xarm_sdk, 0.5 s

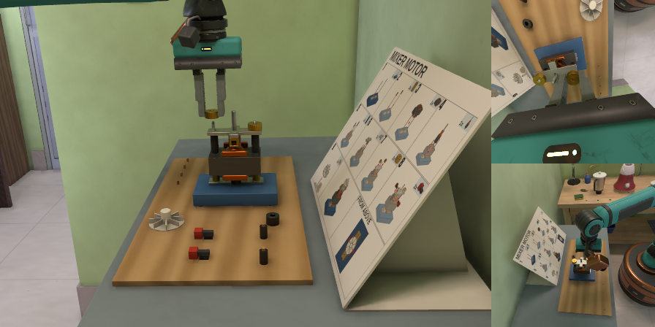R 676 313 176, 0 0 -100, -100 10 0, 22. Camera 691 -532 379, 5 94 -34, 100 -6 -3
arm.set_servo_cartesian([676.4, 313.3, 176.1, -179.8, 0.2, -95.5])
arm.set_gripper_position(172)

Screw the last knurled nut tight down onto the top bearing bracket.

arm.set_servo_cartesian([677.4, 313.2, 170.9, -179.8, 0.2, -95.5])
arm.set_gripper_position(0)
